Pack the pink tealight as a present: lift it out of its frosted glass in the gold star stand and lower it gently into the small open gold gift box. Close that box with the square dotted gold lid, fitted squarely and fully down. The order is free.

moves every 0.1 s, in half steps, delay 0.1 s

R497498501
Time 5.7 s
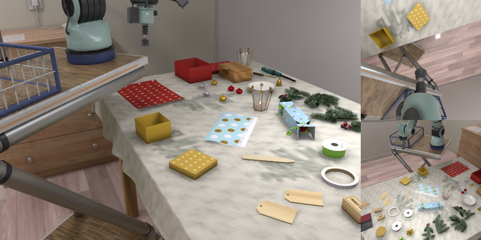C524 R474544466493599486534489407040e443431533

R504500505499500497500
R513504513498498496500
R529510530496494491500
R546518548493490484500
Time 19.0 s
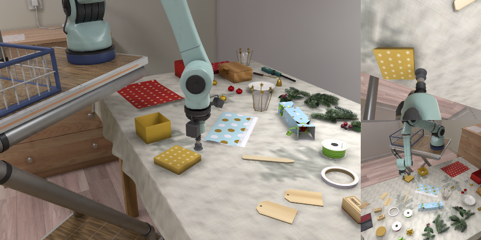C524 R505614460500600500588500453040e472480487

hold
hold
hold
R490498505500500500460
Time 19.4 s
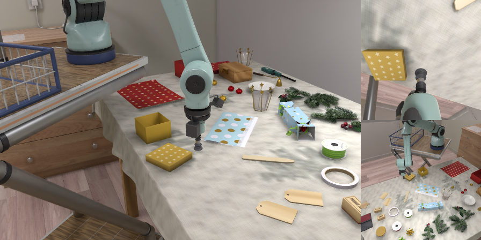C524 R505614460500600500588500453040e472480488

R481498512
R466502521
R453506530
R450508530
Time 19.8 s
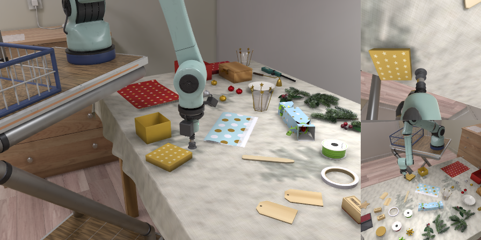C524 R501615462500600500588500453000e473478489

R453510530
R458516526
R466520521
R477524514
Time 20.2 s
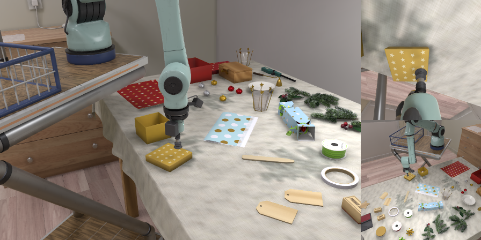C524 R491618469500600500588500453000e477477493

R485524509
R492522505
R496518500
R497512501
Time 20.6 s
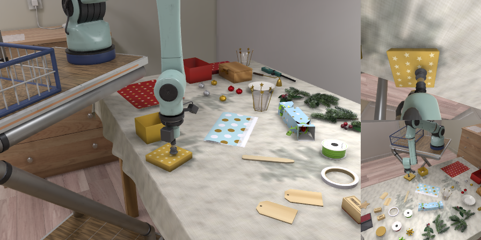C524 R488624471500600500588500453000e481482494

R499506502
hold
R498500499
hold
hold
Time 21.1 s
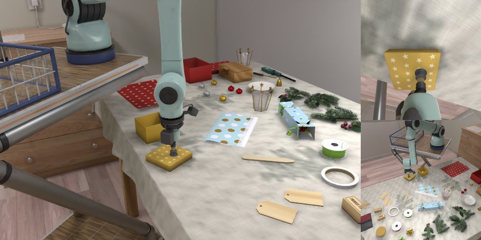C524 R488625471500600500588500453000e482484494

R499490502
R499478502
R498460499
R498442499500502500500
R497424505501508503500
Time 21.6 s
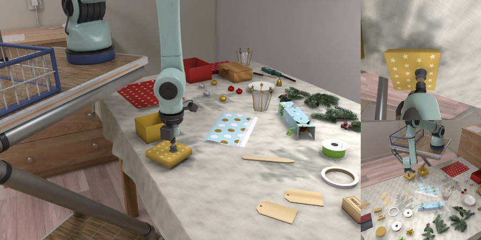C524 R488620471500600500588500453000e480479495

R493416515501512506500
R486428534500516507500
R478448557502518508500
R472472579502518508500
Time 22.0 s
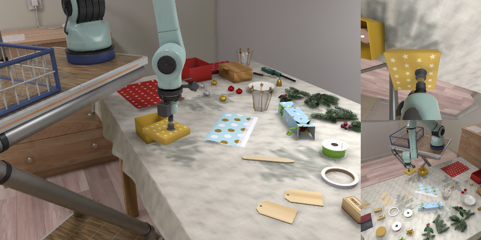C524 R486604475497600500584503446000e472465500

R466490592502520508500
R464500598502520508500
R464506595502520508500
R469512580502516508500
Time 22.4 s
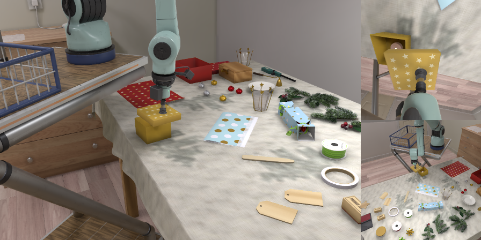C524 R480601494491600502575508434000e479459514

R475520562503512507500
R486522538502508504500
R494518517
R497510505
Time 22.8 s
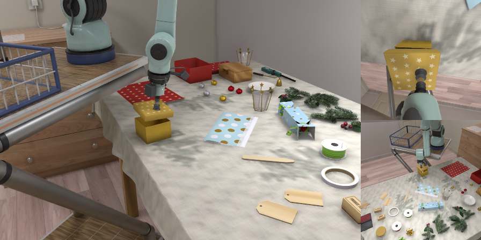C524 R475605508487599505567512427000e487463523

hold
hold
hold
R498502499
R498508499
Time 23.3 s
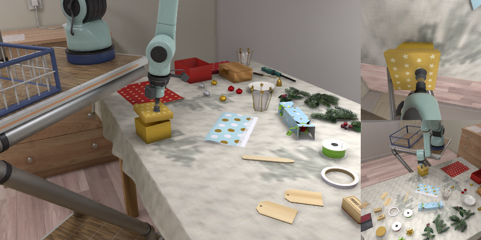C524 R474606509487599505567513427000e489464523

R497510501498500499500
R497510501
R497508501
R496506500
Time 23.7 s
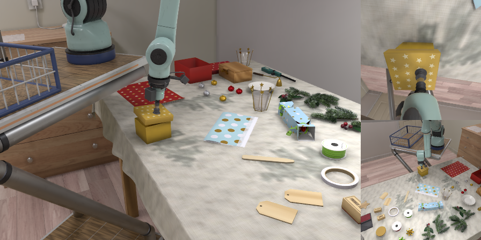C524 R474608509487599504567512427000e491467524

R492506502
R489504503499500497500
R492506502499500494500
R494508501498500492500
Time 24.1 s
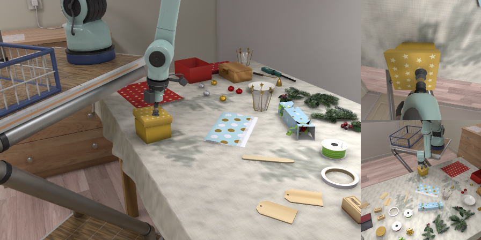C524 R473610509487599504567512427000e493469524

R497508501497500489500
R496508500497500489500
R496510500496500491500
R498510499496500491500
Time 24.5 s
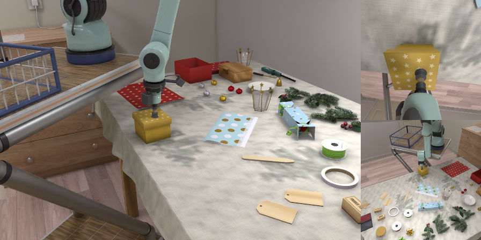C524 R473612510495600502568505427000e495472524

R500508500497500493500
R498506499
R498504499499500497500
R498504499
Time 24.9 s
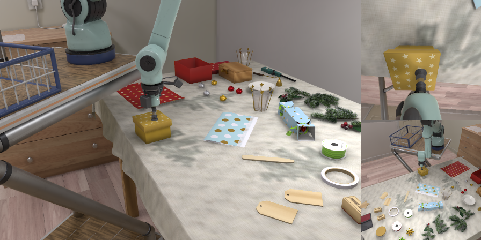C524 R472614510499600500568501427000e498475525

hold
hold
R500504500500500500530
R500502500
hold
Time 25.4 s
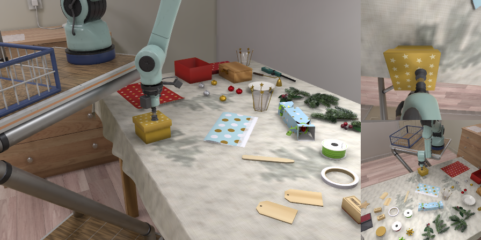C524 R472614509500600500568500427000e498475525

hold
R497500501
hold
R498498499
R498490499
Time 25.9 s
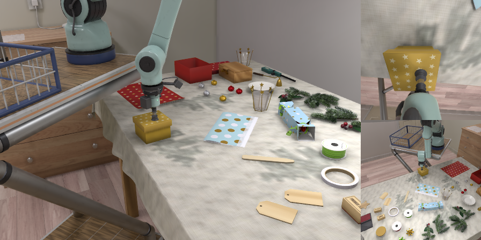C524 R473615510500600500568500427040e498476525

R500478496
R506464487
R513450475496500495500
R524442458489500488500
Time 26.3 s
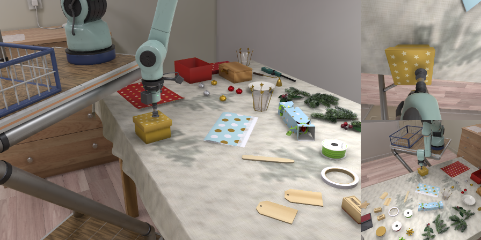C524 R474609507501600500568499427040e494470525

R533440440481500481500
R543442428474500477500
R546450423473500476500
R542460429472500473500
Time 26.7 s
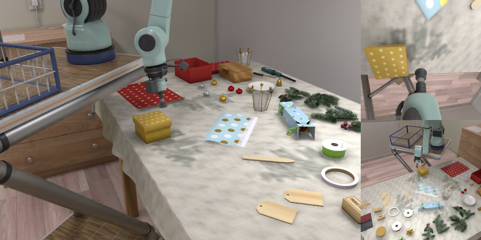C524 R483596494515598484566478429040e487460530

R533466443474500474500
R523476460479500480500
R512486477485500486500
R504494490
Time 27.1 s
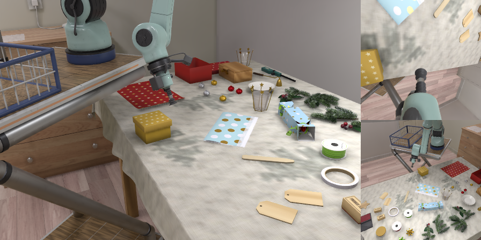C524 R489590483531590469561456434040e489459533

hold
hold
hold
hold
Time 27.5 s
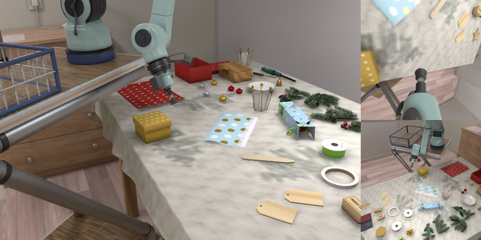C524 R490590482533588467560453435040e490460534

hold
hold
hold
hold
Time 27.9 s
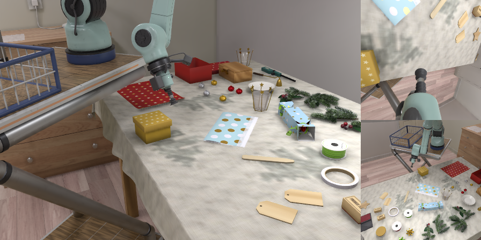C524 R490590482533589467560453435040e490460534

hold
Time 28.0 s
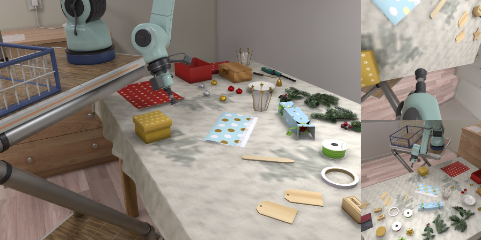C524 R490590482533589467560453435040e490460534

hold
hold
hold
hold
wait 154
done
